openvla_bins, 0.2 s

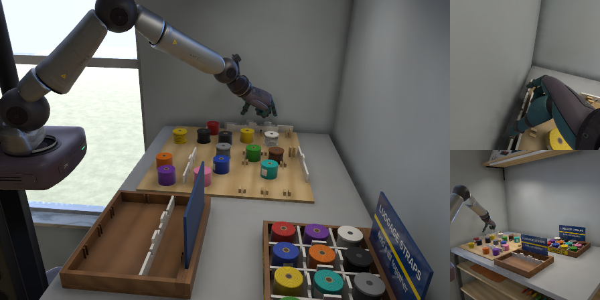R 121 -131 1217, 2 56 83, 100 5 -7, 68, tips 15 -10 124, 16 104 124, 6 44 74, -10 40 66, -21 39 59. Base. Camera 455, 2 -91 -41

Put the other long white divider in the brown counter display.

129 130 129 128 130 127 182 128 128 128 128 128 128 128 128 128 128 128 128 128 128 128 128 128 128
